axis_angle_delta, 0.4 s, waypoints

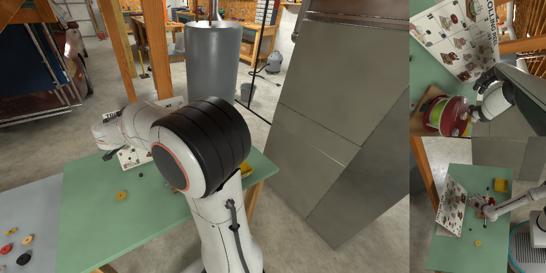R 594 -81 193, -19 -62 -76, 94 -35 5, 45, tips 21 32 177, 34 99 178, 8 98 178, -14 57 94, -31 55 84. Base. Camera 12 109 722, 64 -43 -63, -56 -83 0

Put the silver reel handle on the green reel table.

position: -2.2 -4.2 3.0; rotation: 0.50 -0.12 0.86 27.6; gripper: 3.4; thumb: 0.0 0.6 0.0; index: 0.0 -0.6 0.0; middle: 0.0 -0.4 0.0; ring: 0.1 -0.1 0.0; little: 0.0 0.0 0.0
base: 0.0 0.0 0.0
